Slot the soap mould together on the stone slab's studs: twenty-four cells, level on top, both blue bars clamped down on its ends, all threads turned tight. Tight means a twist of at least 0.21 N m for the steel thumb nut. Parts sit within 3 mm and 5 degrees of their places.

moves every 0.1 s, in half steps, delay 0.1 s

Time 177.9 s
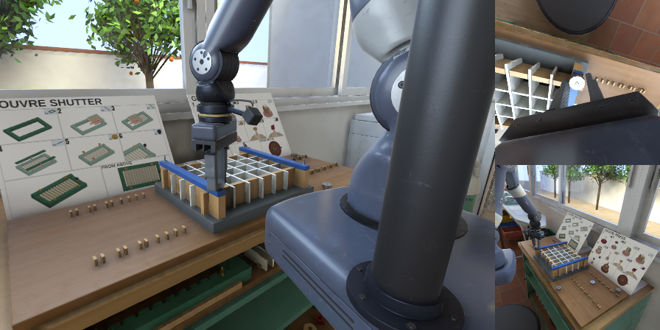C518 R485550381500600500470500405034e523418360

R503500499500414500500
R502500501500398500500
R502500501499394502500
R502500501499394502500
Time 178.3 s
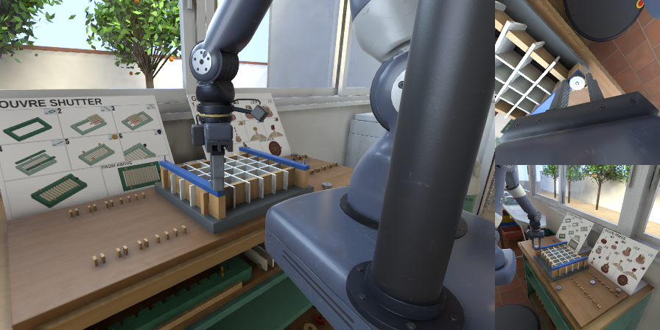C518 R485550381500600500541500409034e523418360

R503498499500392500500
R503498499502394501500
R502498501500396500500
R502500501500392500500
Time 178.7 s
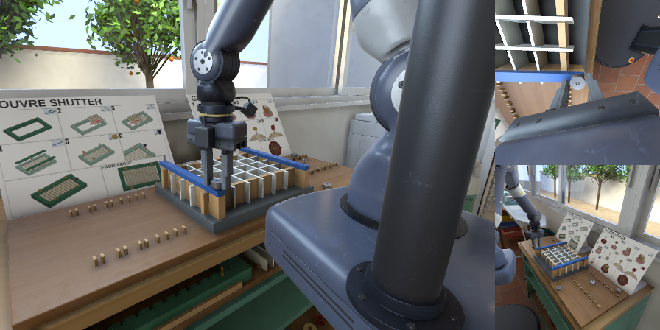C518 R485550381500600500594500466034e523418360

R502500501500392500500
R503500499500394500500
R503498499500394500500
R502498501500394500500
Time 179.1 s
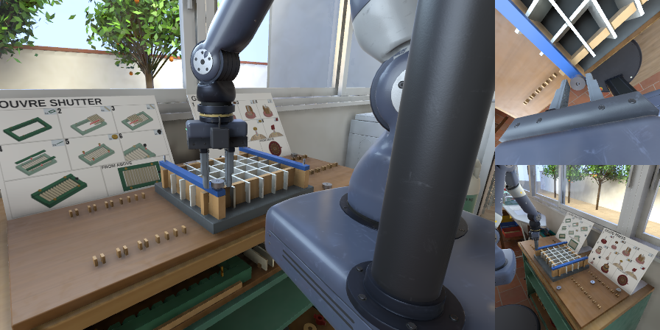C518 R485550381499600500593500536034e523418360

R502500501500392500500
R500500500500394500500
R503500499500392500500
R503498499500392500500
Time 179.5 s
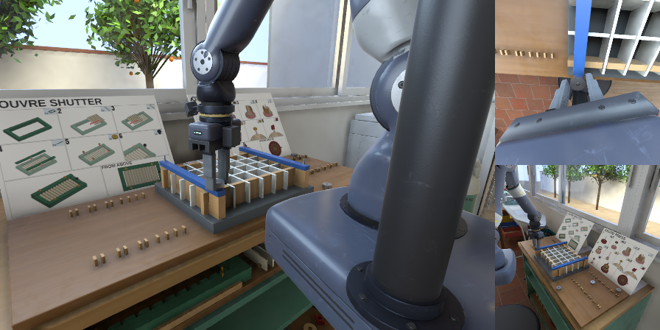C518 R485550381499600500539500592034e523418360

R502498501500394500500
R500498500500394500500
R502500501500394500500
R502500501500394500500
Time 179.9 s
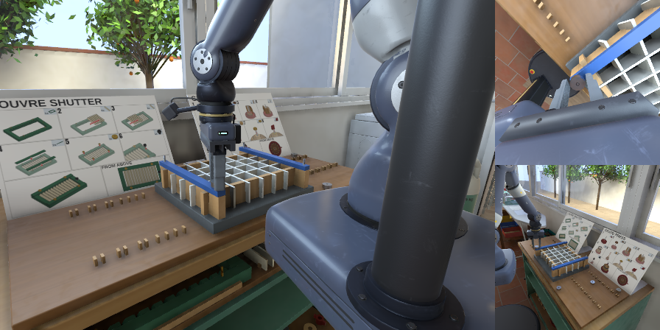C518 R485550381500600500460500592034e523418360

R502500501500394500500
R503498499500394500500
R503498499500396500500
R502500501500394500500
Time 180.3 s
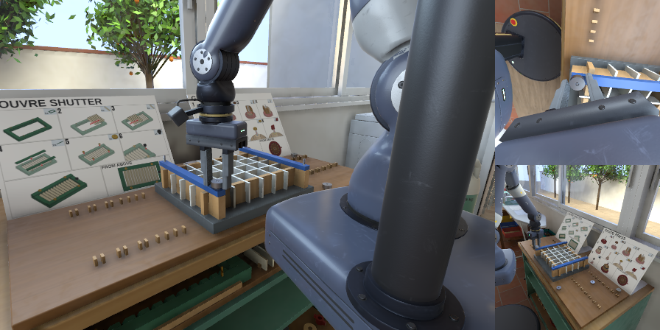C518 R485550381500600500407500536034e523418360

R502500501500400500500
R502498501499438502500
R503498499499478502500
hold
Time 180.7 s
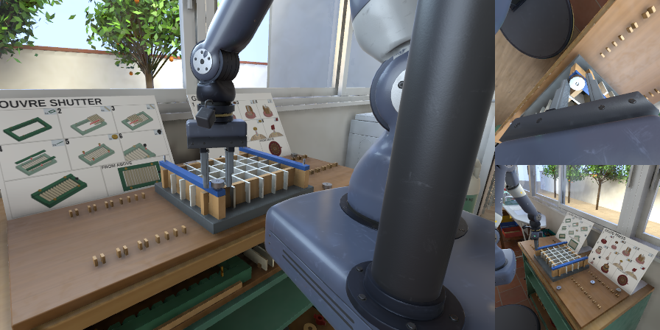C518 R485550381500600500402499479034e523418360

R500500500
R500500500500502500466
hold
hold
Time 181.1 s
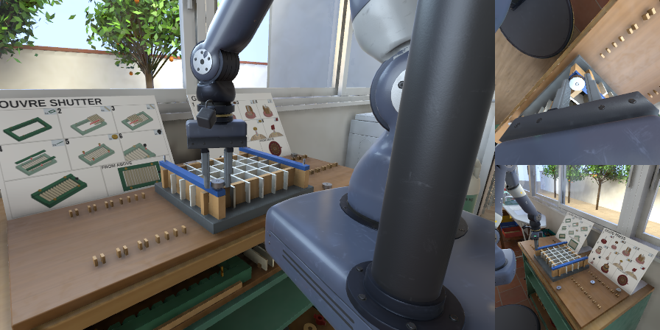C518 R485550381500600500402500478027e523418360

hold
R500498500500506500500
R500498500500544500500
R500498500500586500500
R500498500500606500500
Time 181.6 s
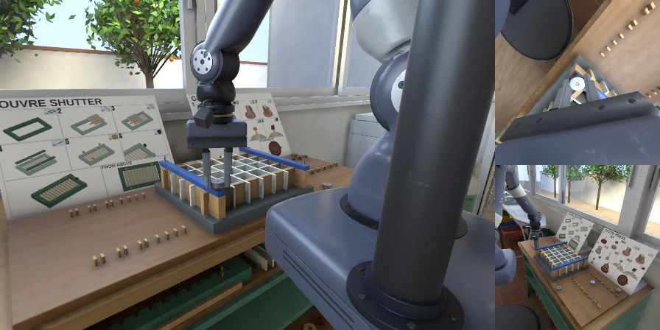C518 R485550381500600499400500491027e523418360

R500498500500608500500
R500498500500606500500
R500498500500606500500
R500498500500608500500
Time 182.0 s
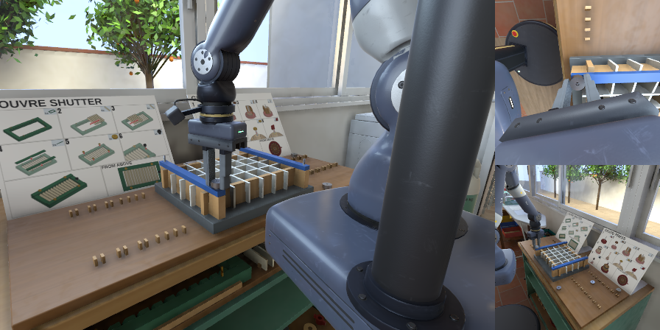C518 R485550381499600499424500565027e523418360

R500498500500608500500
R500498500500608500500
R500498500500610500500
R500498500500608500500
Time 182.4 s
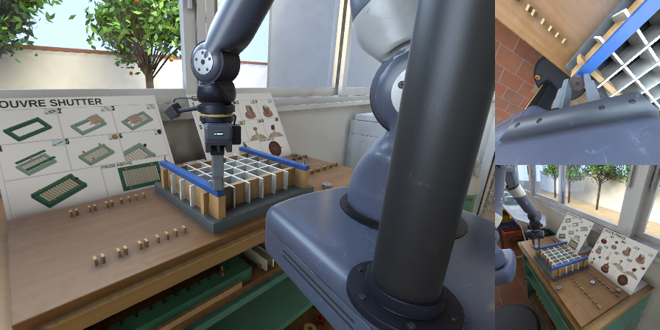C518 R485550381499600500504500600027e523418360

R500498500500608500500
R500498500500608500500
R500498500500610500500
R500498500500606500500
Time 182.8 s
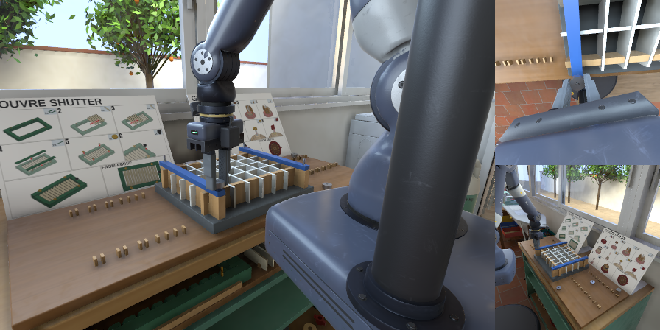C518 R485550381500600500575500566027e523418360

R500498500500608500500
R500498500500608500500
R500498500500610500500
R500498500500608500500
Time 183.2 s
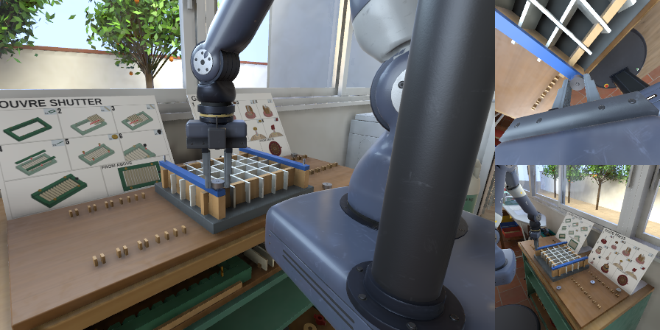C518 R485550381500600500600500502027e523418360

R500498500500608500500
R500498500500608500500
R500498500500608500500
R500498500500608500500
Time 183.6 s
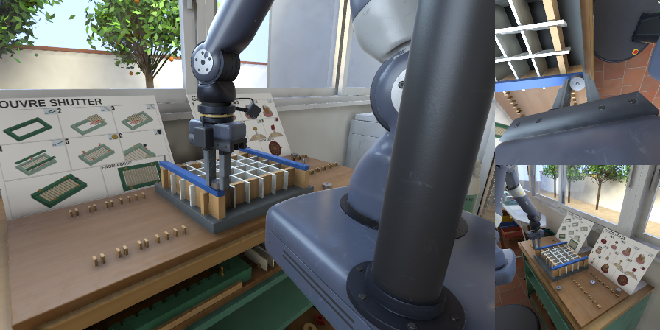C518 R485550381499600500570500429027e523418360

R500498500500608500500
R500498500500608500500
R500498500500600500500
R500498500500562500500
